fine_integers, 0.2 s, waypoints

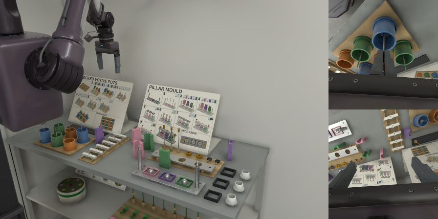R 471 86 421, 0 0 -100, 0 100 0, 110. L 290 452 123, 25 -17 -95, 55 83 0, 2. Base. Camera -325 -970 729, 69 63 -37, 67 -75 -3
47145,8562,42073,6,-31400,43,11000,28991,45248,12280,8185,27225,-1322,180,0,0,0

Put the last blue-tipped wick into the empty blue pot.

47162,8555,42088,10,-31403,54,11000,28962,45245,11093,8179,27215,-1281,0,10,-9,0
